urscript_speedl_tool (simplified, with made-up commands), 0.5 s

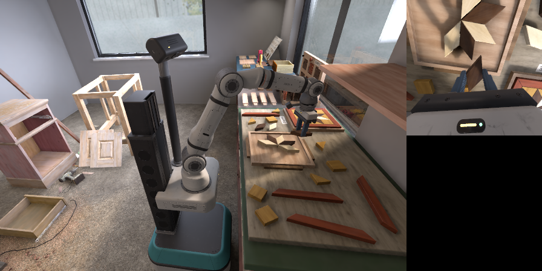R 453 527 820, -1 100 0, -11 0 99, 37. Base. Camera 630, -3 54 84, 100 5 0

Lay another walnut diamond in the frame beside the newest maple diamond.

speedl(in_tool([0.203, -0.033, 0.010, 0.00, 0.00, -0.64]), a=5)
rq_move(255)
set_base([0.000, 0.000, 0.000])
